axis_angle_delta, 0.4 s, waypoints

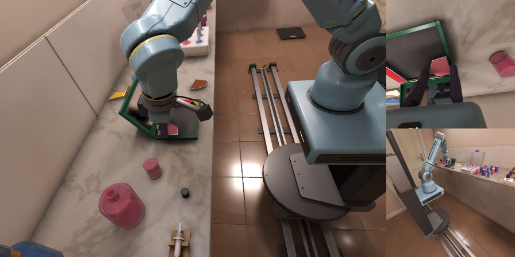R 561 262 919, 12 2 -99, 0 100 2, 43. Base. Camera 432 563 1261, 14 -66 -74, -99 -8 -12

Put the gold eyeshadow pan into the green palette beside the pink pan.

position: 0.1 0.0 2.8; rotation: 0.74 -0.31 0.60 0.1
base: 0.0 0.0 0.0
